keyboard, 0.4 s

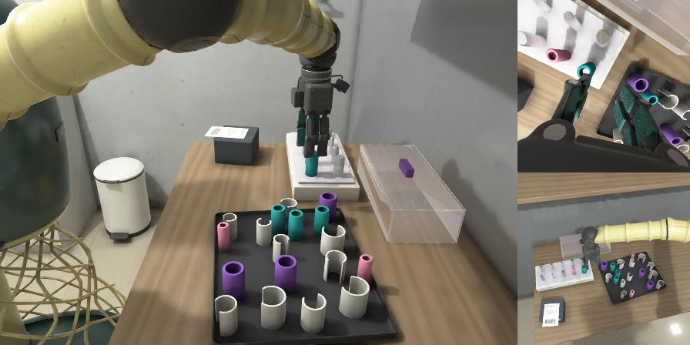R 121 373 848, 0 100 1, 18 0 -98, 51. Base. Camera 526, 0 47 88, 100 0 0

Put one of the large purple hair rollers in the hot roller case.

> a21 r1 s89 e2 x1
